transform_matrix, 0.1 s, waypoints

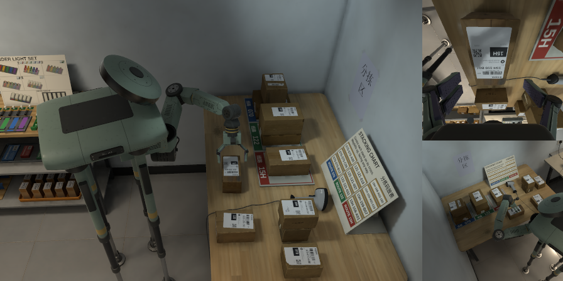R 536 -94 143, -13 -39 -91, 93 -37 3, 115. Base. Camera -15 -1185 1438, 27 67 -69, 93 -38 -1
matrix: 0.347 0.928 -0.132 0.536 0.841 -0.371 -0.393 -0.094 -0.414 0.025 -0.910 0.143; gripper: 0.115
base: 0.000 0.000 0.000

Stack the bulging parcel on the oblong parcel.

matrix: 0.347 0.925 -0.158 0.532 0.837 -0.381 -0.393 -0.098 -0.424 0.005 -0.906 0.143
